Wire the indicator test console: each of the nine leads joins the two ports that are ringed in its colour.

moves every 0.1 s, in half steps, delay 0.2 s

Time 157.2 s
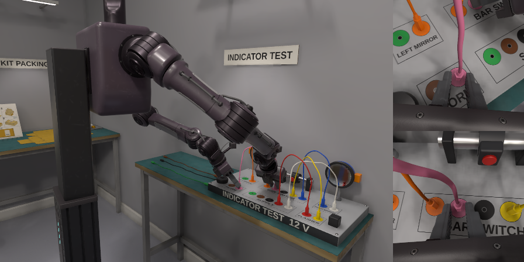C512 R587615529537578550579502438020e528529432 L548615531561579507513499401020e440547574

R484444482 L477446499e487496519
R483428478 L472428498e483500518
R480416477 L468418498
R476406476 L466408498
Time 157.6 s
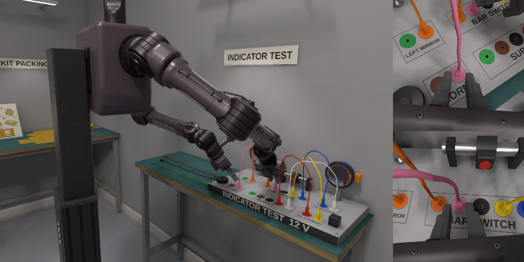C512 R585605526537578550579502438020e528524424 L544605531561579507513499401020e436546578

R472404473 L465404501
R467406471498500501500e500452460 L466406511
R459410471e498450463 L469410522
R456420474 L472420530
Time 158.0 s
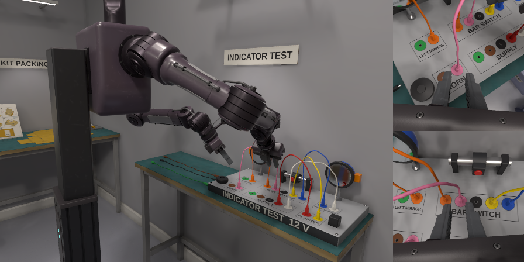C512 R580585520538578550579502438020e528514413 L537585530562578507512499401020e429550577

R457432476 L476432535
R458448482497498499500 L482448535503500501500
R464460486 L486462534
R472474490 L490476528
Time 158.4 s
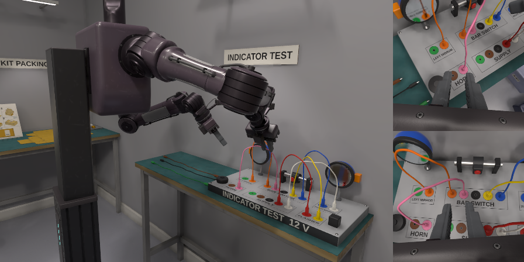C512 R571568514538578550579501438020e526505406 L532568537562578507512499401020e424557565

R479484494 L492484521500498500500
R487492498 L494492513
hold
L498498501
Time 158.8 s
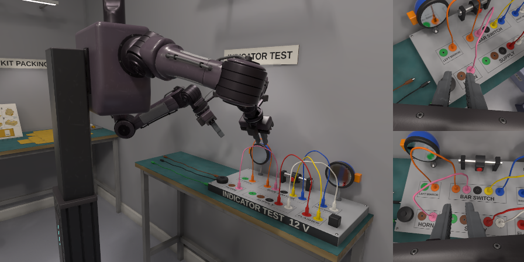C512 R566564512538579549579500439020e525503404 L530564542561579508513500401020e423559558

hold
hold
R496498499
B499504502
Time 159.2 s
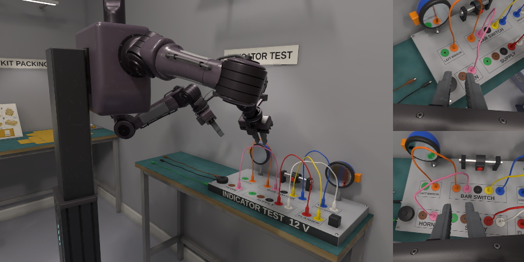C512 R566563512537579549579500439020e525503404 L530563543561579508513500401020e423559558

B498514508
B495529515
B492543522
B490552528
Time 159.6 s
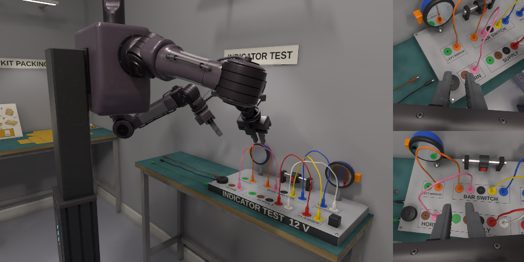C512 R562564518536579550581501441020e523503411 L526563548561579510515501401020e416559562

B490556530
B490555529
B491549526
B492538521
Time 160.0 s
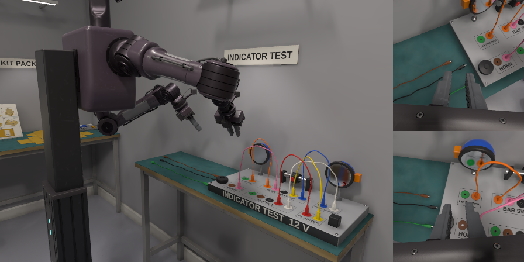C512 R539563549532579553586500448020e512503436 L500563576560579514524499403020e392559579

B495525514
B498511507
hold
hold
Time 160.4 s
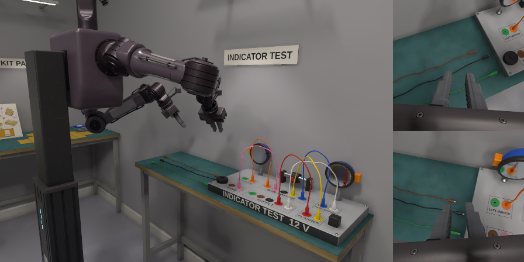C512 R527563563530579554588500452020e505503449 L487563588560579517528499404020e380559586

hold
hold
hold
hold
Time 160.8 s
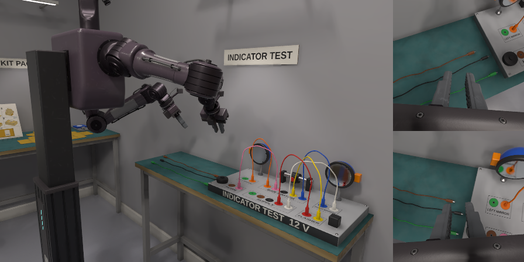C512 R529564561529579555588501452020e505503449 L490563587559579517528500404020e380559586

hold
hold
hold
R497504499497496497503 L494504506503502501500
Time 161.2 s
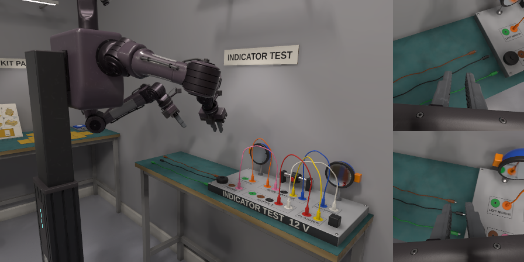C512 R528563562529579554588500452020e505503449 L488563587559579517528500404020e380559586

R496512499496494493504 L486510515503504503503
R496522499492490488500 L481520525506508506500
R497532497486484483506 L475528533511510507505
R501542496483478478500 L470538545514514510500
